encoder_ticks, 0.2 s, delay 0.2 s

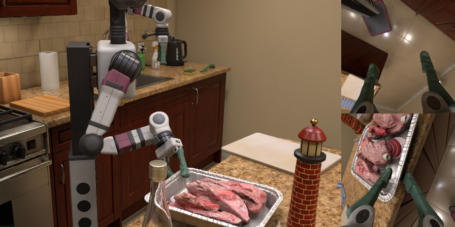R joints -30 21 135 -31 -92 -42, 213 -484 39, 21 -76 -61, -58 41 -71, 30. L joints 10 131 123 -49 77 -152, 271 287 285, 0 0 -100, 0 100 0, 100. Torso joints 809. Camera -26 -1603 590, 17 94 -29, 98 -18 2
1705,2288,3584,1700,1004,1570,30,2158,3542,3447,1488,2926,313,100,809

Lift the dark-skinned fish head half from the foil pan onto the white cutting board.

1704,2284,3587,1696,1004,1566,0,2165,3531,3448,1481,2936,319,100,809
